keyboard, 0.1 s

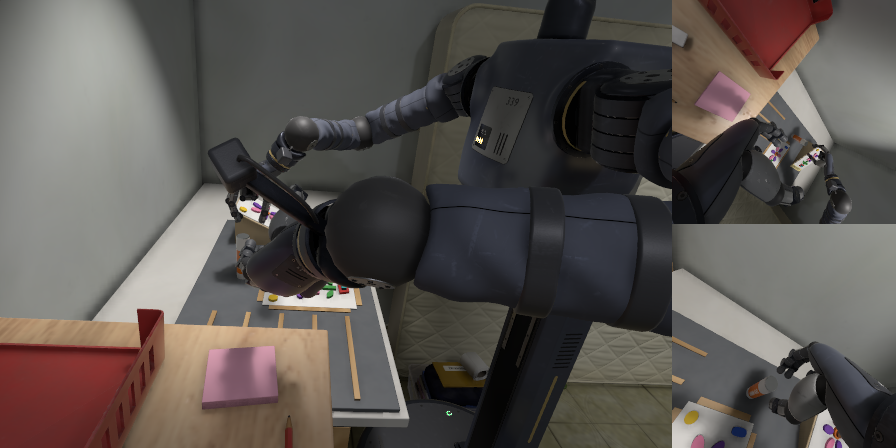R -163 358 823, 0 100 -1, -100 0 5, 37, tips 15 21 125, 24 73 126, 7 73 126, -10 41 64, -21 39 58. L -54 188 417, -15 -1 99, 49 -87 7, 70, tips 15 -4 125, 24 -89 126, 6 -89 125, -10 -40 66, -21 -39 59. Base. Camera 531, 4 40 92, 100 -9 0

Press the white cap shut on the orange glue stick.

R> d6 r6 s1 z5 ring 0 0 2
